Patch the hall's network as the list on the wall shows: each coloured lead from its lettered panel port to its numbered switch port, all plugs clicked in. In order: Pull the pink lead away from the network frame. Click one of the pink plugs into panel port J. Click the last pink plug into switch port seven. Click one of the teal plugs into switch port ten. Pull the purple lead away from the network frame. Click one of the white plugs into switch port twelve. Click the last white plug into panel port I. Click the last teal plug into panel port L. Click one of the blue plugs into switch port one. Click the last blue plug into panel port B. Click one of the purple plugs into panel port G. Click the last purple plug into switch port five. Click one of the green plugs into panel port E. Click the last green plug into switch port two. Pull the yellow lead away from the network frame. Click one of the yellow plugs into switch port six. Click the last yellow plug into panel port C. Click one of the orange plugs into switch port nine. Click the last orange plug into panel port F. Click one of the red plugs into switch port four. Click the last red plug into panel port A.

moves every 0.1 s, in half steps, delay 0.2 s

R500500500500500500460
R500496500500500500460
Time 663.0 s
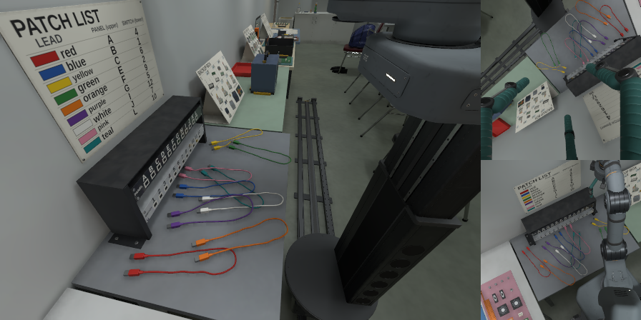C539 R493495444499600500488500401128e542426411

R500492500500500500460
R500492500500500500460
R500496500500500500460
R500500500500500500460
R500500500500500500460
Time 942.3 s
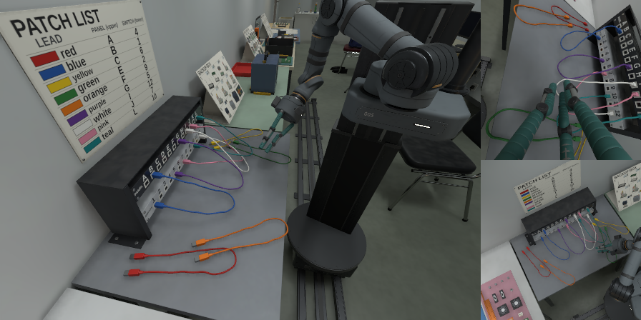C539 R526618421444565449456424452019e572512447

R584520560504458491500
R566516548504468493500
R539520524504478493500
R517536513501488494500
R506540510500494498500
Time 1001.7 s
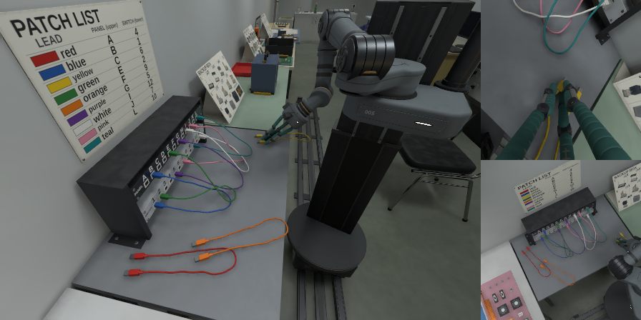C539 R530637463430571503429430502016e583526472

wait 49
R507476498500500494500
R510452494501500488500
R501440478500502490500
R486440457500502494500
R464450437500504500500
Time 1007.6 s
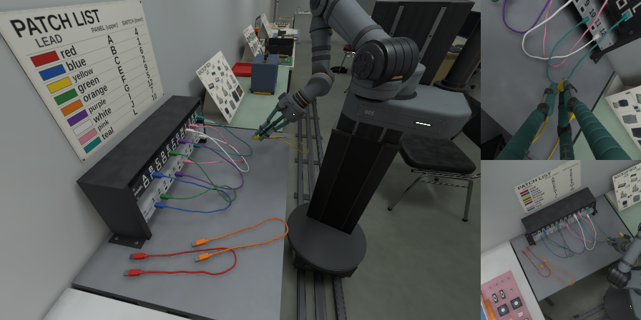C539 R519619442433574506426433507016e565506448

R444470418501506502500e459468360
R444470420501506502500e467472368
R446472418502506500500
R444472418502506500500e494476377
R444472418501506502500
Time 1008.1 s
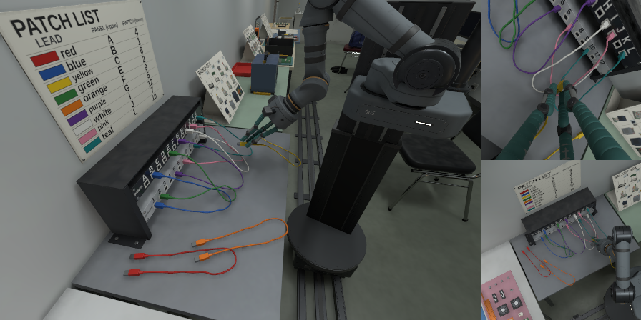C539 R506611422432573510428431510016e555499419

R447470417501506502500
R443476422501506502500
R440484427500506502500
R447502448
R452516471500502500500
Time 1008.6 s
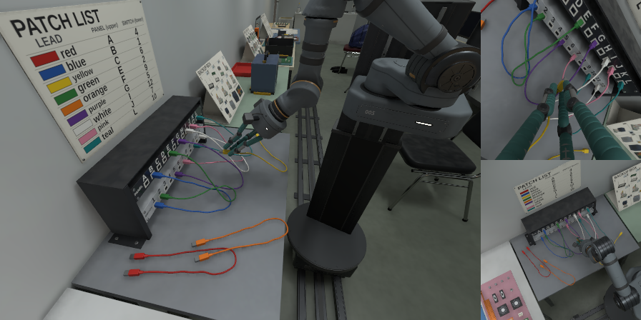C539 R489604398432572515430430514016e553494385

R446528493
R441534504
R441536512
R443534514
R443534514
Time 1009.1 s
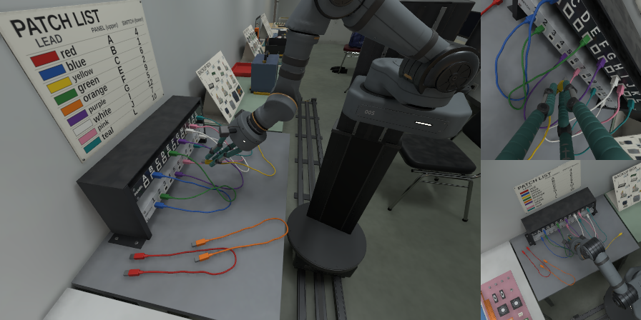C539 R476610394432572516430431515016e546500382

R443532514
R445530515
R455524514
R475514508
hold
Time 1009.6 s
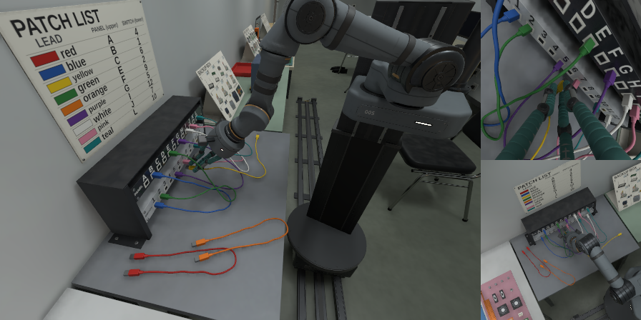C539 R461619398432572516430431515016e535511385

R500498500
hold
hold
hold
R498500500
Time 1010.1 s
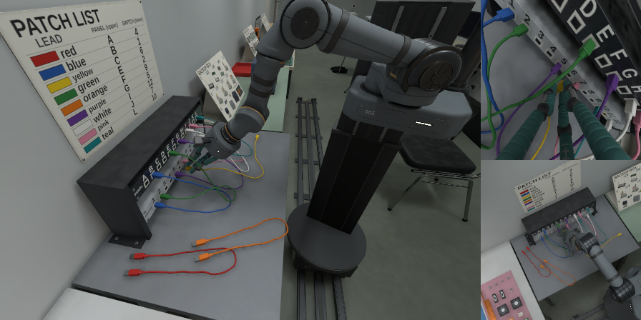C539 R459620398432572515430430515016e533513386

R492498500501500502500
R485498502
R485500502
R489500503
R491500502
R491500502
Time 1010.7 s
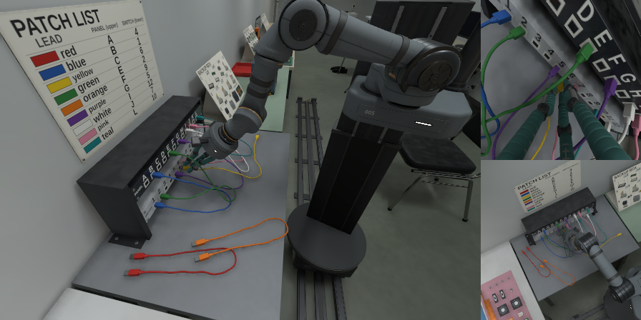C539 R456620399431571516430430514016e531514386

hold
hold
R496500501
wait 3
R491500502
R487500503
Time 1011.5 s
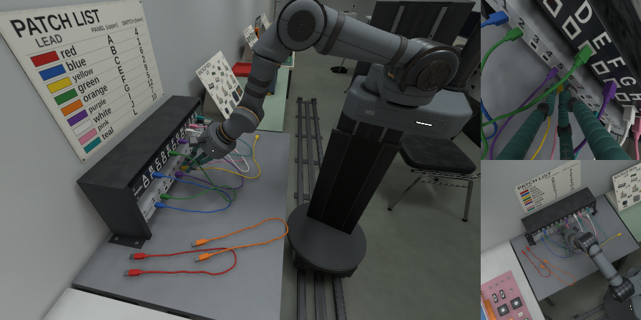C539 R455620399432571516430430515016e531514386

R484500504
R484498504500500502500
R480496505
R478498505
R476498506
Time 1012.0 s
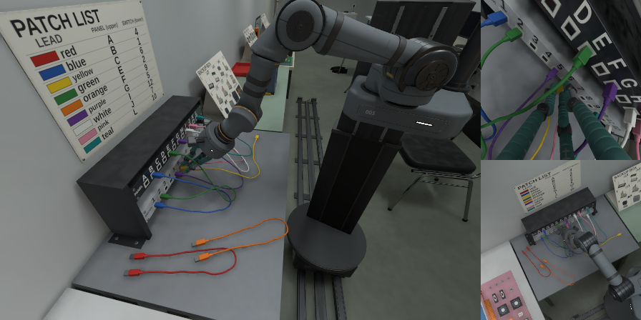C539 R454620399432572515430431515016e530514386

R474496506
R471496507
R471496507
R471496507
R471496507
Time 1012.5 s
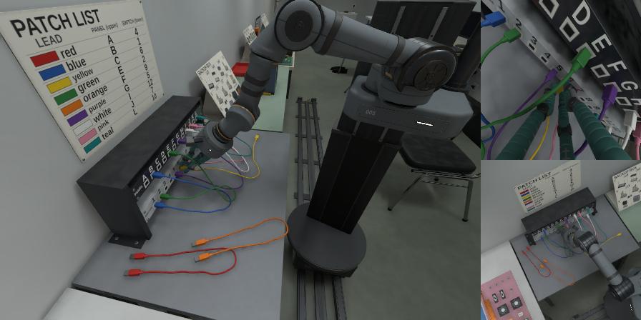C539 R453621399433573515429431515016e529515386

R469496509
R469496509
R469496509
R467496508
R465498510
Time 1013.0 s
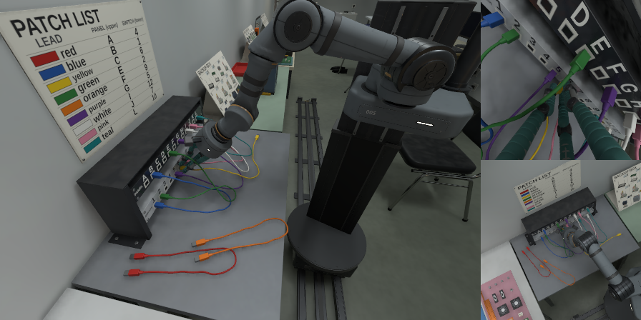C539 R452620399433573515429431515016e529515386

R469502509
R467502508
R465500510
R494504500500500500500
R496502501501500502500
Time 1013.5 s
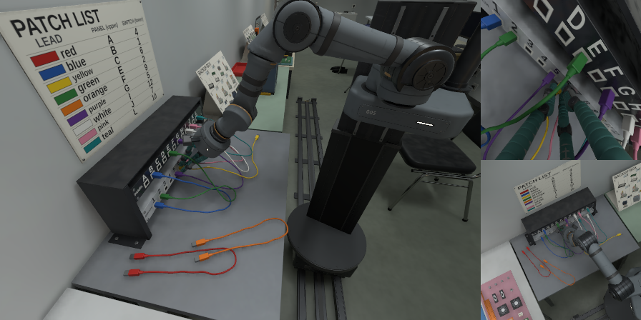C539 R451620399433573515429431515016e528515387

hold
R495502503500500502500
hold
hold
hold
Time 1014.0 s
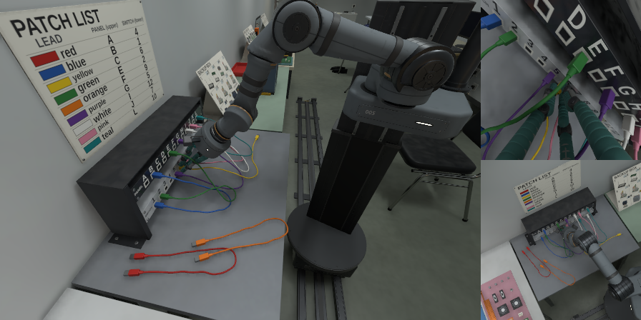C539 R451620399432572515430430515016e529515387

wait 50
R498502500
hold
hold
hold
hold
R500500500
hold
hold
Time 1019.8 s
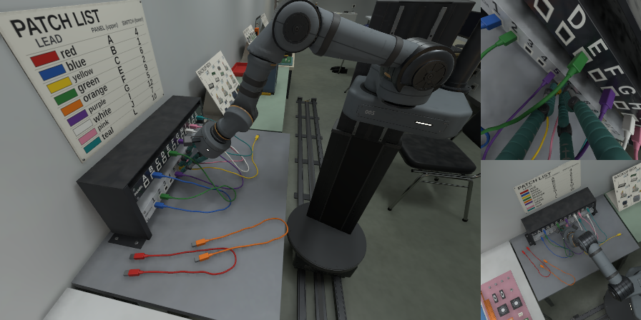C539 R451620399432572515430430515016e529515386

hold
R500500500500500500510
R500500500500500500505
hold
R498500500
R502494499
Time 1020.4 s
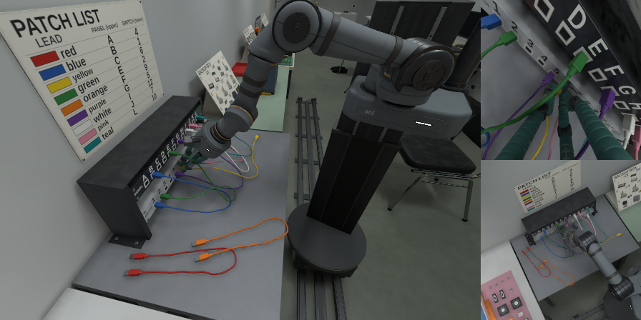C539 R451620399432572515430430515021e529515386

R517476496501500502500
R534456494501500502503
R552444490
R559438488
R561438486
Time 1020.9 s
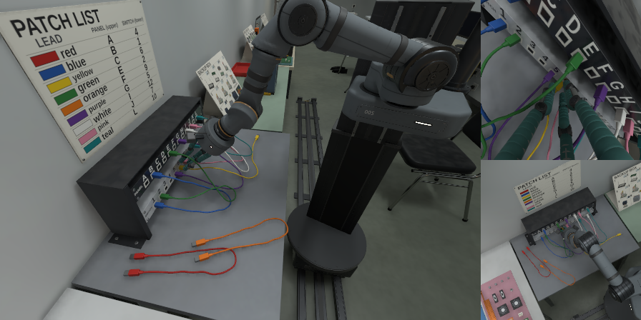C539 R456613398431571515431429514024e536507385

R559438486
R561438486
R561438486
R557442487
R546454491
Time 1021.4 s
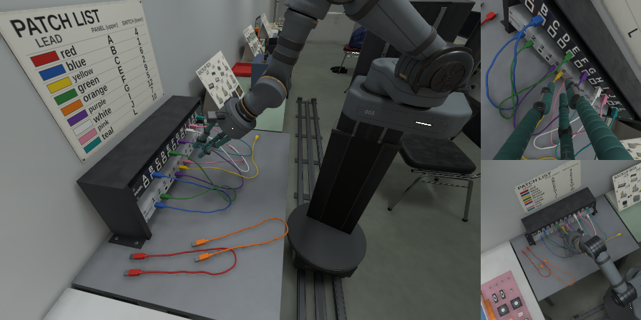C539 R471598395431571515431429515026e548493383

R526476496
R506494500
hold
hold
R519506513500510500504
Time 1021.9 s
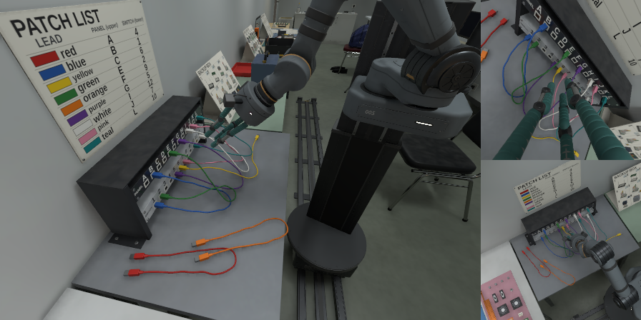C539 R481588393431571515431429515026e559484381

R536510530500520500500
R543516544501528502500
R538520555503534503500
R534524562504540501500
R530524563504540501500
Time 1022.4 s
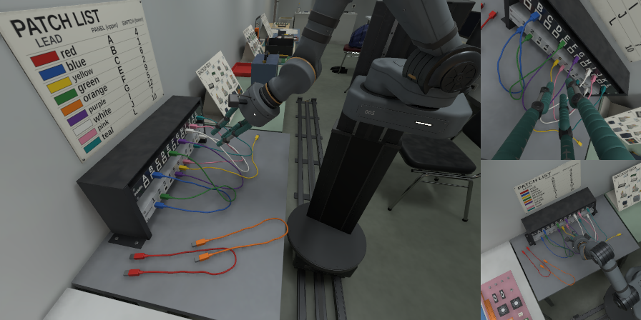C539 R488591400434570526435429525030e559485380

R528522563504540501500
R528522563504540501500
R528522563504540501500
R528522561504538501500
R530522563504538501500
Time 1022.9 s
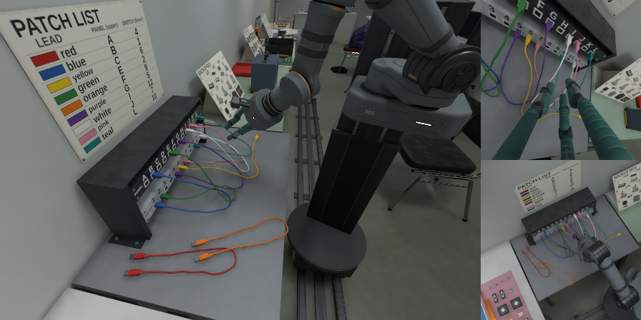C539 R495597417447568550448427545030e553491380

R530522561504540501500
R530522561504540501500
R528522561504538501500
R528520561503538503500
R530520561503538503500
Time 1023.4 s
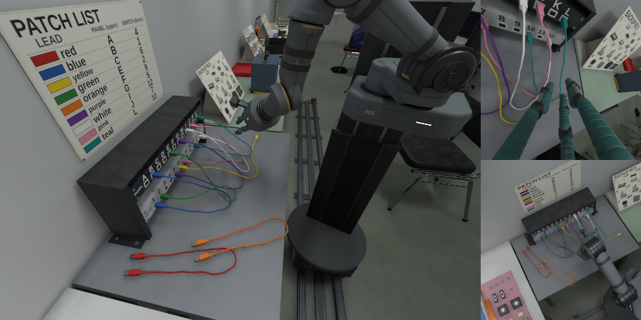C539 R503603434468566568468425558030e544498383

R531522559504538501500
R531522559504538501500
R531522559504538501500
R531522559503538503500
R532522560503538503500
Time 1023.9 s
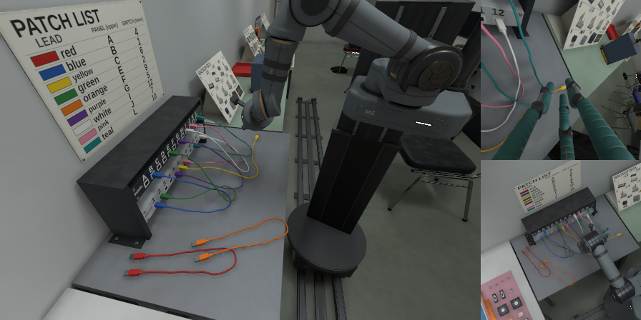C539 R511608448490564576489423563030e536505390

R531524557503538503500
R516538551502532500500
R498554543502524500500
R480564530502514500500
R471562517
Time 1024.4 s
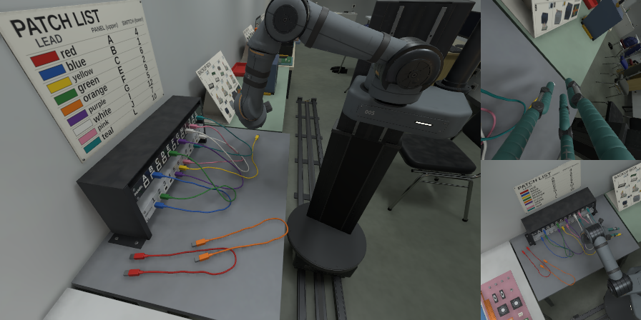C539 R518617465518562577513421560030e524518404

R478538507500500502500
hold
R499500498
R500500498
R500502500
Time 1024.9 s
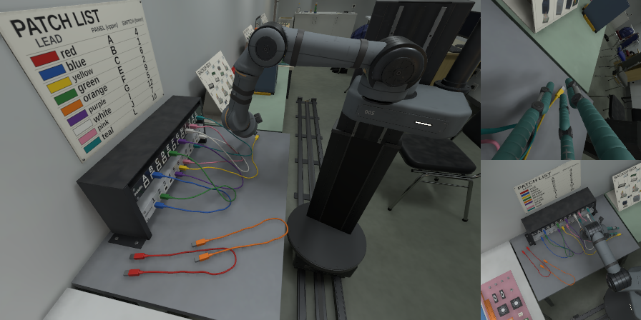C539 R513627468521561576516421559030e520528406

R512510501500504500500
R526522502500506500500
R530528503500506500500
R526532502500506500500
R514530501500504500500
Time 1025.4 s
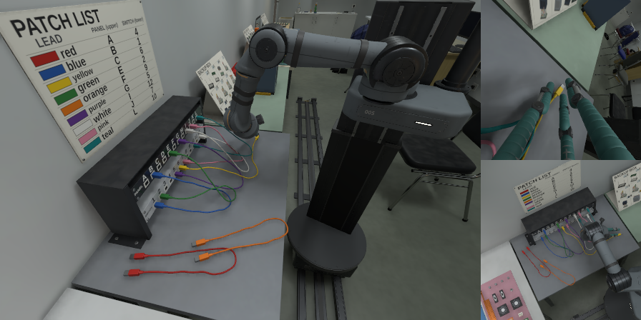C539 R517630469523561576518421559030e520531407

R506528500498502500490
R500520498
R500510500500500500500
hold
hold
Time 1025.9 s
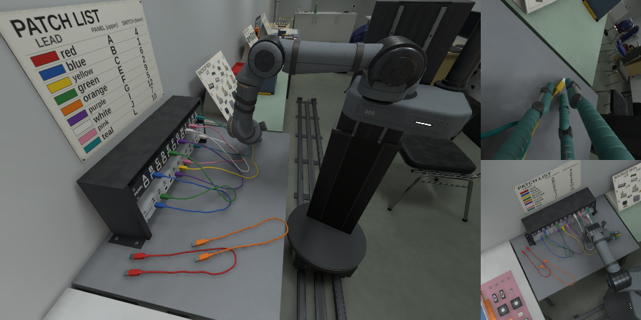C539 R519637469525562575519421558023e520536408

hold
R504502501498500500480
hold
hold
hold
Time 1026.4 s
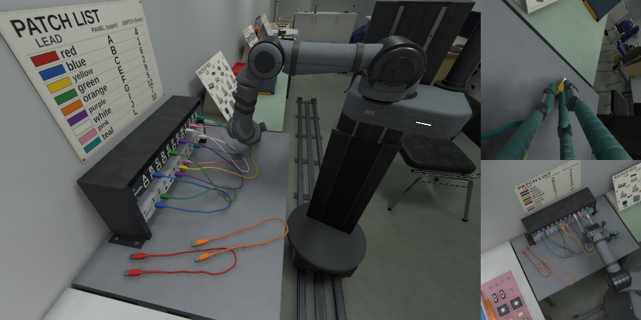C539 R520637469525562575519421559018e520536408

hold
hold
hold
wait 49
R504474499
R507444498
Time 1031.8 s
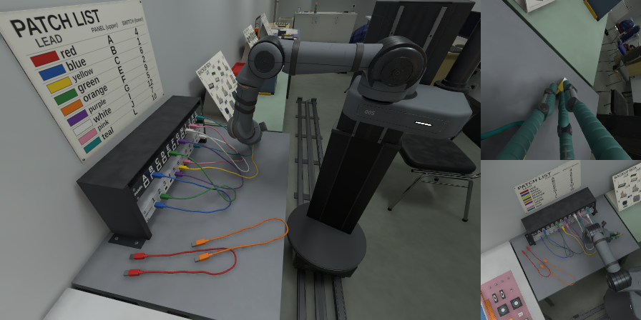C539 R520637469525562574519421559016e520536408

R505416489500496500500
R501404480502492499500
R484416457502482499500
R468438438502470499500
R461456426502464499500
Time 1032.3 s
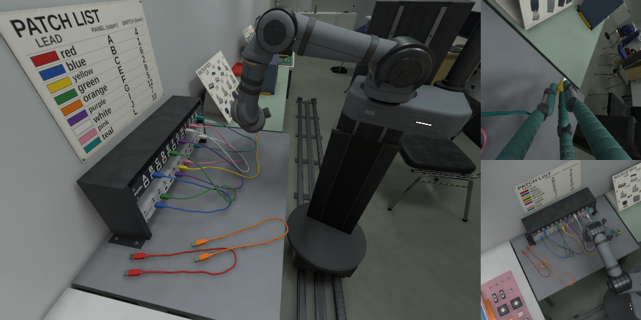C539 R520617464518562576515422561016e526516402

R462468422500462498500
R464476421500462498500
R466480421500462500500
R468482422500464500500
R469484420500462500500
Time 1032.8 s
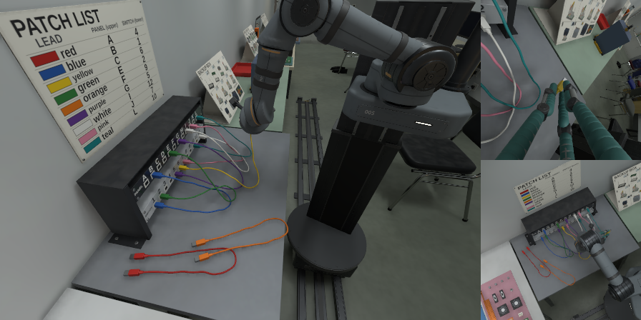C539 R510609445494562579495421561016e532508388

R467482419500462500500
R470482420500462500500
R469482420500462500500
R469482420500462500500
R469482418498462500500
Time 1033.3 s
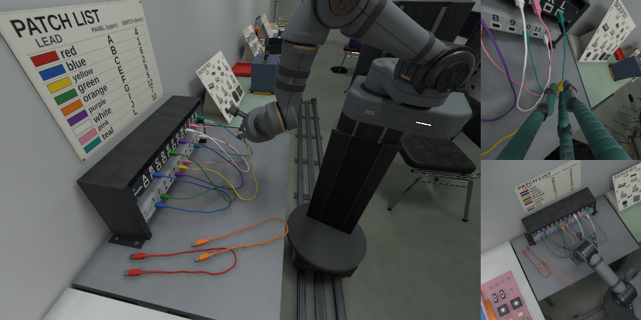C539 R502604423467561572474421555016e542503373

R469484420498462500500
R469482420500460500500
R469482418500460500500
R471482418498462500500
R471482418498462500500
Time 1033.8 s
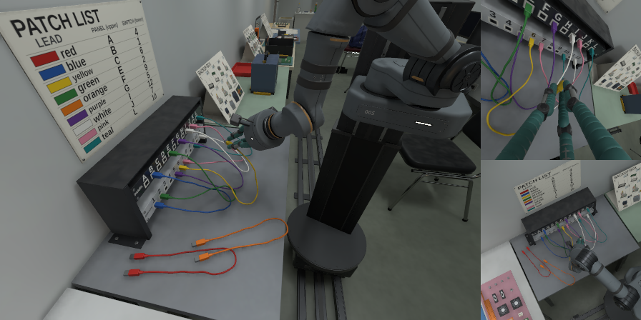C539 R494599401444561555456421542016e551498365

R469482418500462500500
R467484419500462500500
R452482422500460500500
R437482431498462500500
R416488456498472500500
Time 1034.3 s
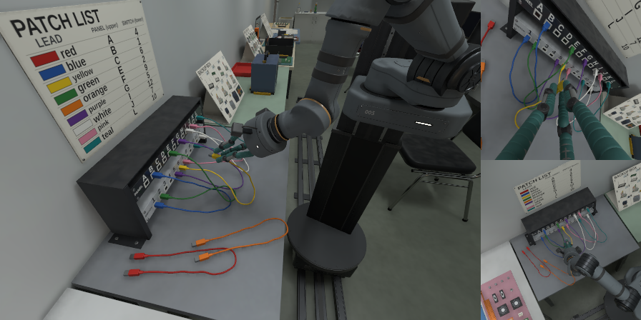C539 R484594377427561530443421522016e557493361

R403498482498482500500
R405510499498490501500
R419518509498494501500
R435522513
R450522512
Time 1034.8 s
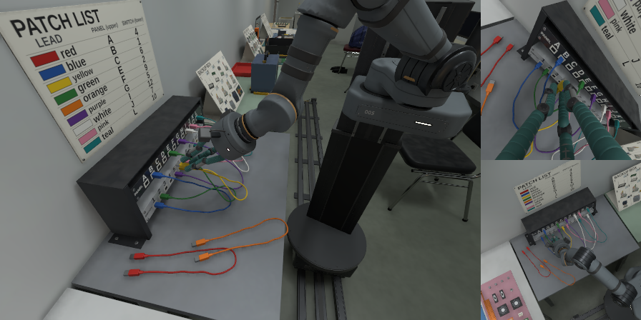C539 R461595371424562518440421513016e546497365

R469516509
hold
hold
hold
R500500502500500500500
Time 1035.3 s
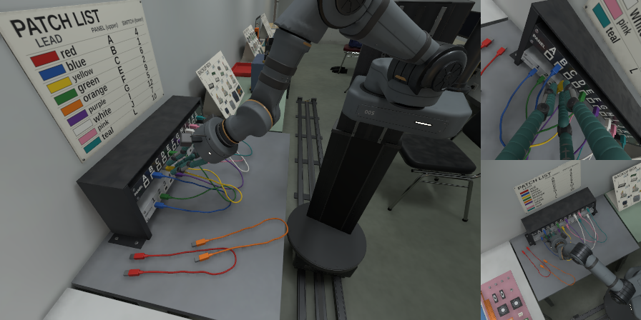C539 R454598373423562517440421513016e540502366

hold
hold
hold
R491498502500496500500
R485498502500492500500
R484500504
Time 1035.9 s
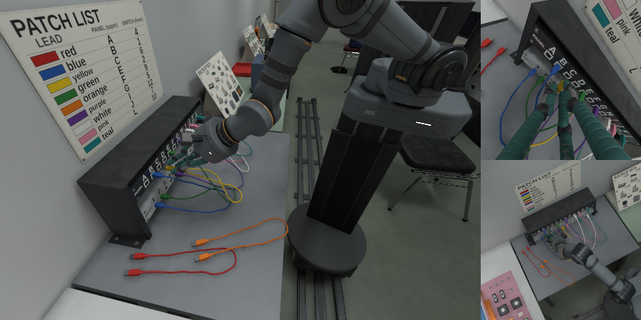C539 R454598373423562517440421513016e540502367

R489500503
R492498500
R490498500500498500500
R489498501
hold
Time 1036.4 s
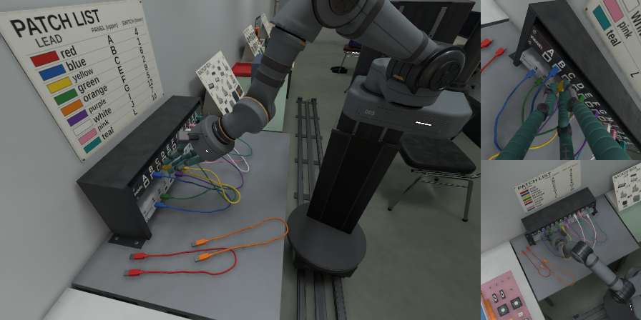C539 R452598374423562515439422511016e539502369

hold
hold
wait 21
R496498499
R502498499
R502498499499498504500
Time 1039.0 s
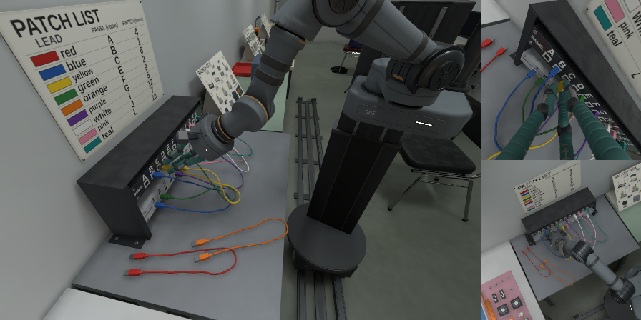C539 R451598373423562514438422511016e539502369

R502498500
R498498501
R493498502
R491500502
R487498503
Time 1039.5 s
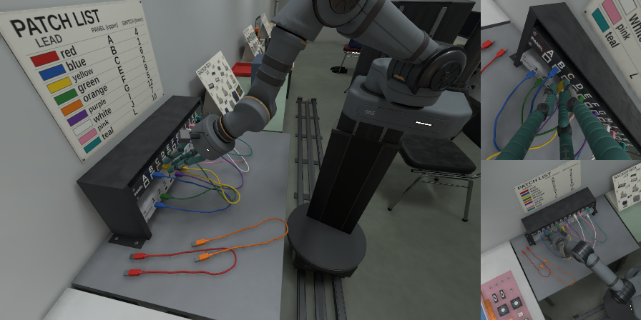C539 R452597374422561513439421511016e539502369

hold
hold
hold
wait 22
R495498503
R502498500
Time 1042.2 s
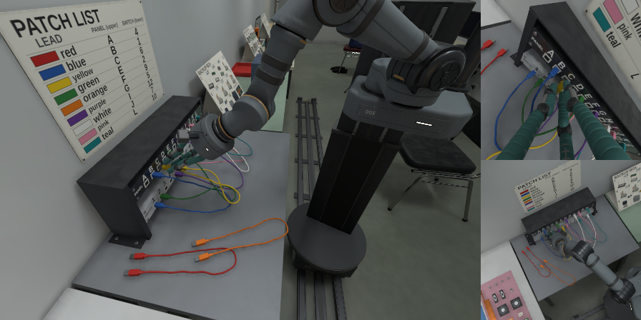C539 R451597373423562513439422511016e539501369

R502500500500496500500
R500502500500494498500
R498502501499496498500
R493500502
R491500502
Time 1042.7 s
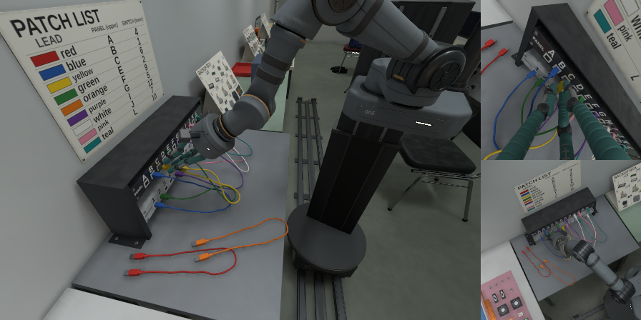C539 R451597374422562511439422509016e539501370

R491500502
R491500502
hold
hold
hold
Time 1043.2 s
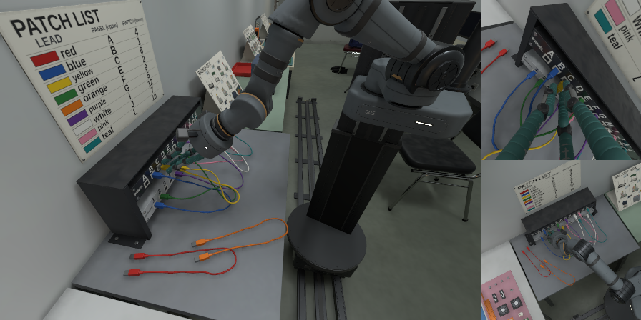C539 R450597374423563510438422509016e538501371

hold
R491500502
R487500503
R483500504
R483500504
R480498505
R478498505
R476498506
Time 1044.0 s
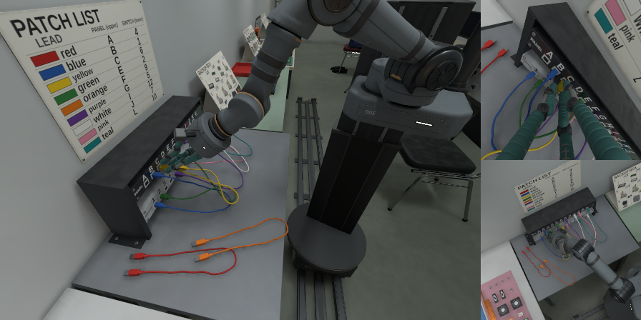C539 R449598374423564510437423509016e537502371

R473496508
R471496507
R469496507
R476500506
R476498506
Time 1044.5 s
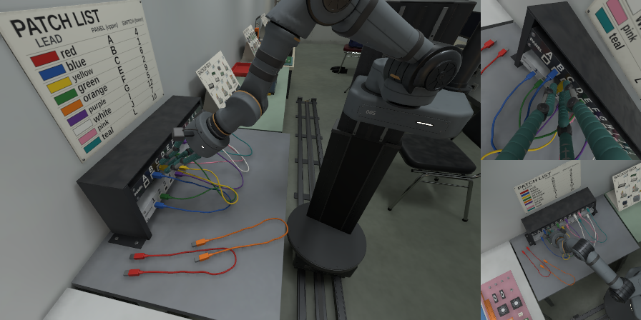C539 R448597374424564510437423509016e537502372

R471498507
hold
R469498509
R469498509
R467498508
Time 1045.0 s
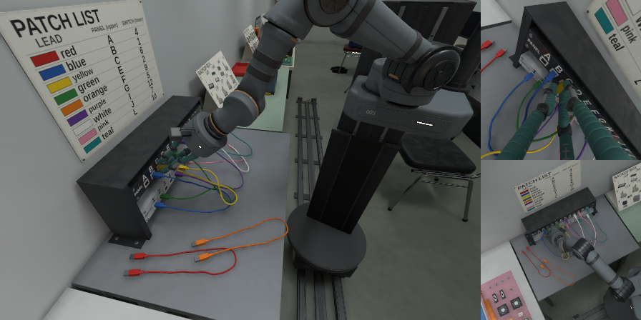C539 R447598374424564510436423509016e536502372

R465498508
R494506500500500500500
hold
hold
hold
